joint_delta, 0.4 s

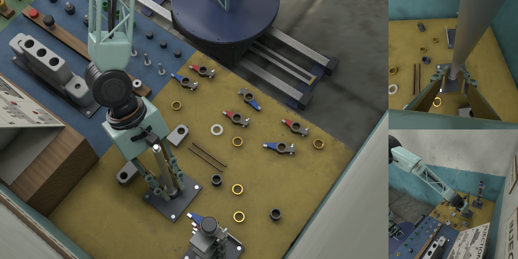R joints -23 65 75 52 30 -96, 939 539 63, 13 49 -86, 97 -26 0, 32. Torso joints 230. Camera 1136 862 1223, -28 -29 -91, -62 78 -6

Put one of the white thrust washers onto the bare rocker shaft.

R500506499508496492516
